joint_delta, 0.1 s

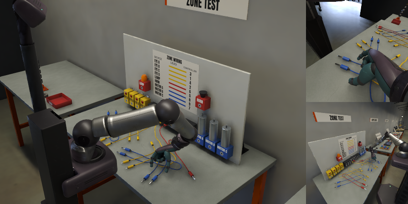R joints 42 73 41 84 -20 76 -98, 403 -58 45, -44 -15 -89, -33 94 0, 48, tips 15 3 125, 15 90 125, 6 43 74, -10 40 66, -22 39 60. Torso joints 797. Base. Camera -452 -1072 1077, 56 69 -45, 77 -64 -2

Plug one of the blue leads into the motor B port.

R500500500500500500500498t500502498i500496495m500500500r500500500l500500500 B500500500
